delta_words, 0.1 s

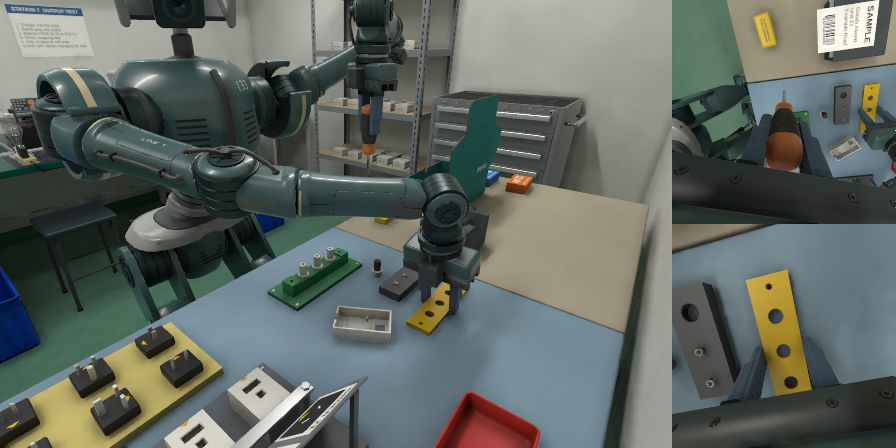R 176 399 514, 14 98 17, 77 0 -64, 41. L 68 147 766, 0 100 -1, 49 0 -87, 29. Base. Camera 413, 0 43 90, 100 1 0

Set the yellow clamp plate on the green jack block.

R up 5 tipaway 0 close 10 L right 0 close 29 B500500500
